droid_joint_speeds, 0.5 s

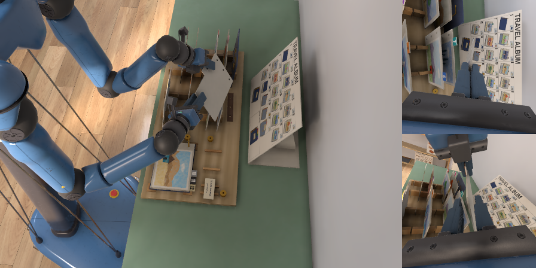R joints -19 3 112 61 -57 94, 506 101 291, 39 91 -15, 81 -26 53, 24. L joints -11 12 130 -30 -104 -105, 542 235 306, 59 38 -72, 81 -26 53, 6. Torso joints 723. Base. Camera 545 -805 1399, -2 57 -82, 100 4 0

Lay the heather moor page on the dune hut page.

[-0.01, 0.01, -0.02, 0.00, 0.01, 0.00, 1.00, 0.00, 0.00, 0.00, 0.00, 0.00, 0.00, 0.74, 0.000, 0.000, 0.000, 0.000]
